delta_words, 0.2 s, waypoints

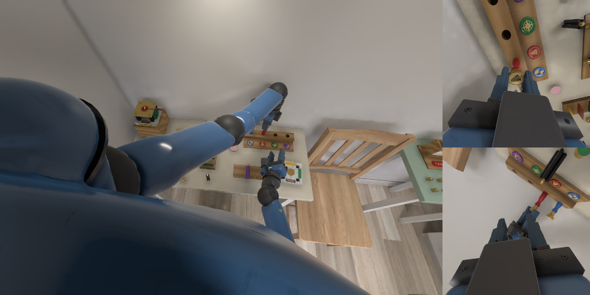R 247 710 345, 35 28 89, -72 69 7, 39. L 232 748 525, 3 100 -2, -58 0 -81, 29. Base. Camera 1644, 0 88 47, 100 0 0

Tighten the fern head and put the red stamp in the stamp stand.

R right 0 L down 5 close 4
